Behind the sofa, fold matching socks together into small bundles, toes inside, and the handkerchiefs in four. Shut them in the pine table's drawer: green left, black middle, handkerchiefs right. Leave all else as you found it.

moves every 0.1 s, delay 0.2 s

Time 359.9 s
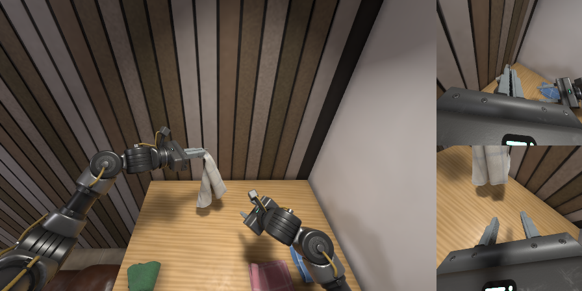C538 R526653354476568569563456565046e584644262 L487609381582527551553500415003e400615298 E500538

R499498505499495483500
R499498506499494483500
R499498507498492484500
R498499507498491485500
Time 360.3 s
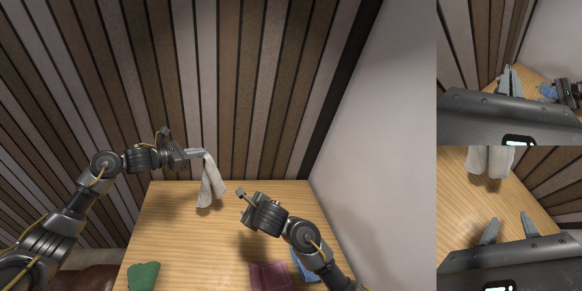C538 R526652356489573567546444569046e584639273 L487609381582527551553500415003e400615298 E500538

R498498507498489486500
R498498509498488487500
R497498511498487489500
R497498513499486491500
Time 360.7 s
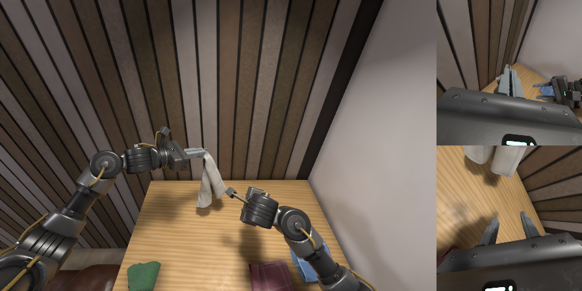C538 R526652359496577564524438575046e576639276 L487609381582527551553500415003e400615298 E500538

R495497514500485493500
R494497515501485494500
R493498517501485494500
R493498519501485493500
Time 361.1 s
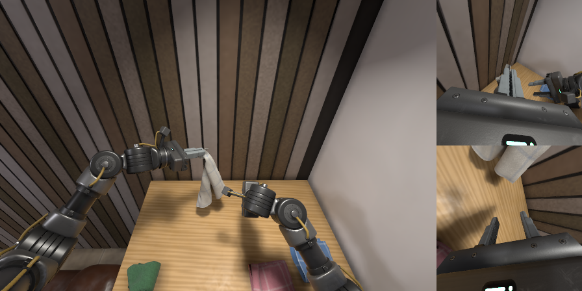C538 R524651365493578562501438578046e570638279 L487609381582527551553500415003e400615298 E500538

R491499520499485493500
R489501521497485493497
R488506520494486493500
R488510519491488493500
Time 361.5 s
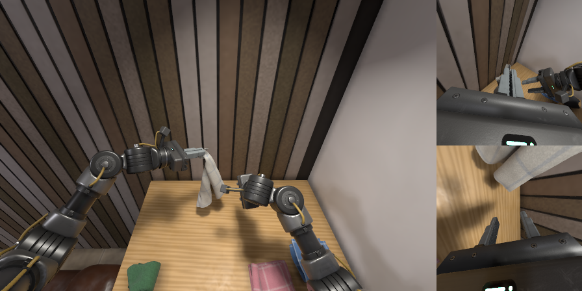C538 R520651373487579560478439576046e565634286 L487609381582527551553500415003e400615298 E500538

R489510514490492495500
R492507509492494497500
R496504504
R499501501
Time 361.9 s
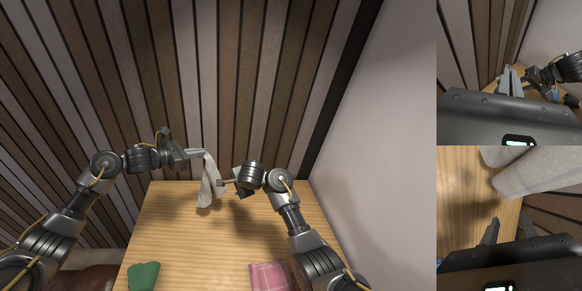C538 R516654379486587548462451578043e557627295 L487609381582527551553500415003e400615298 E500538

R500499500500500500500
hold
hold
R498502500498500500500
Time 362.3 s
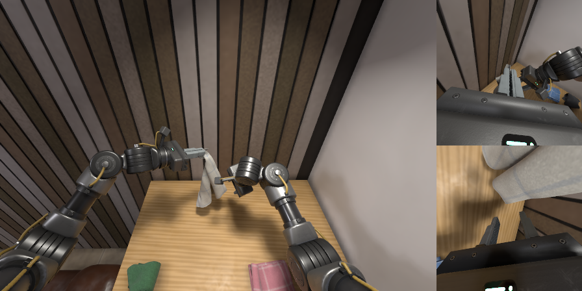C538 R515655381485588545460453578043e557626297 L487609381582527551553500415003e400615298 E500538

R495505500496499501500
R492507501493499503500
R490509501492499503500
R488510500492499503500
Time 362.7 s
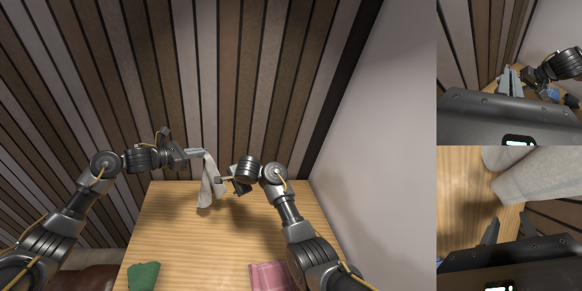C538 R514656381484589542460455580043e554624298 L487609381582527551553500415003e400615298 E500538

R487509500492499503500
R487509498493499503500
R487507497494498503500
R490506496496499502500
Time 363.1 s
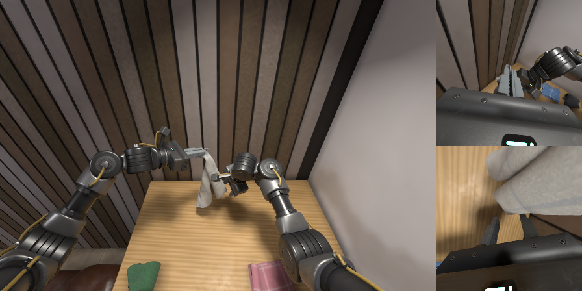C538 R509660381479593531460463584043e550620301 L487609381582527551553500415003e400615298 E500538

R492504497497500502500
R496502498499500501500
hold
R500500500
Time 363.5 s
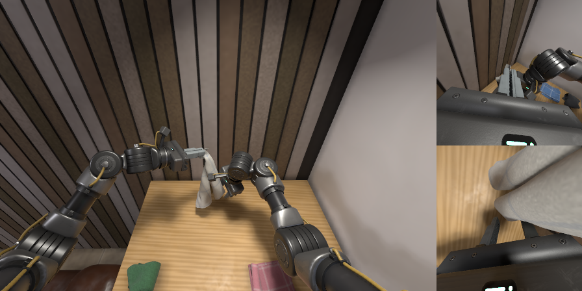C538 R505663379476594525460467586043e548618302 L487609381582527551553500415003e400615298 E500538

hold
hold
hold
hold
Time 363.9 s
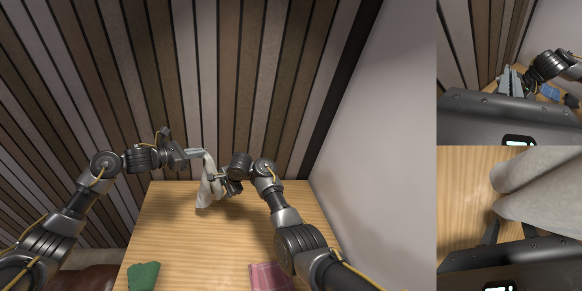C538 R505663380476594526460466585043e548618302 L487609381582527551553500415003e400615298 E500538

hold
hold
hold
hold
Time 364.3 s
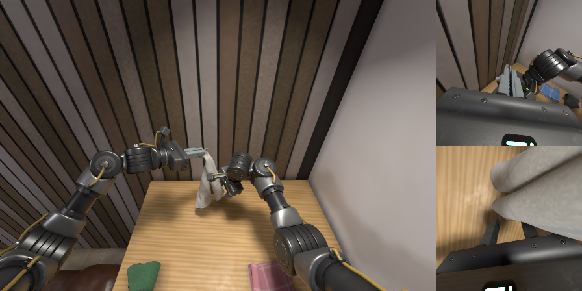C538 R505663380476594526460466585043e548618302 L487609381582527551553500415003e400615298 E500538

hold
hold
R500501500499500501500
R499502500498499503500
R498503500498499505500
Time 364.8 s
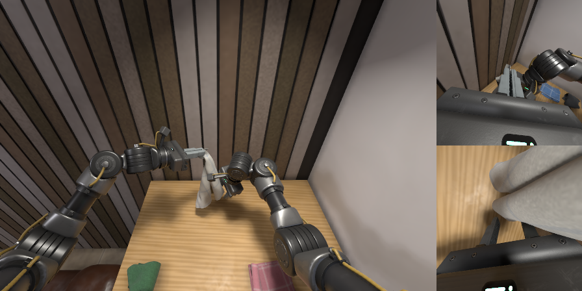C538 R505663380476594526460466585043e548618302 L487609381582527551553500415003e400615298 E500538

R498504501497499507500
R499505500497499507500
R498504501497498507500
R498504500498498506500
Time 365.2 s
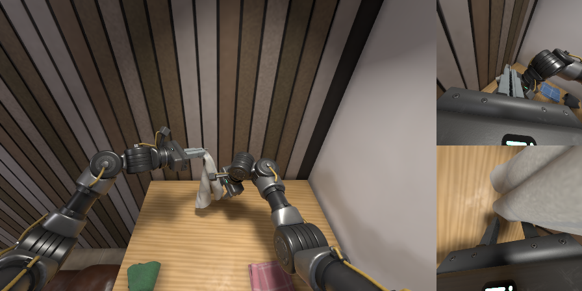C538 R504664380469592522462467586043e549617304 L487609381582527551553500415003e400615298 E500538

R499502500498499505500
R499501500
hold
hold
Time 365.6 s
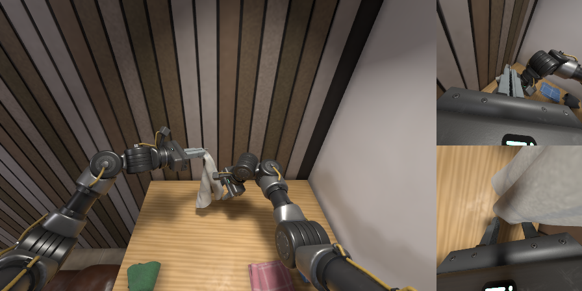C538 R504665380461590518463467587043e550616305 L487609381582527551553500415003e400615298 E500538

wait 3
R499499499500500500487
R497499498500500500460
R498499498500500500460
R499500499500500500464
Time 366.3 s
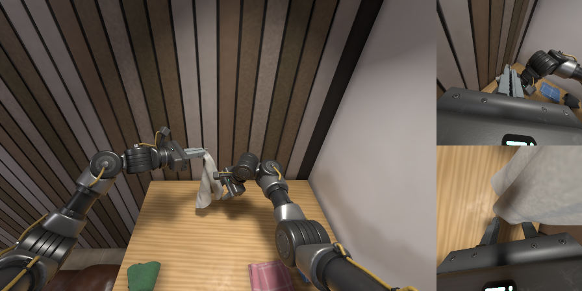C538 R503665380461590518463466587036e549616304 L487609381582527551553500415003e400615298 E500538

hold
hold
hold
hold
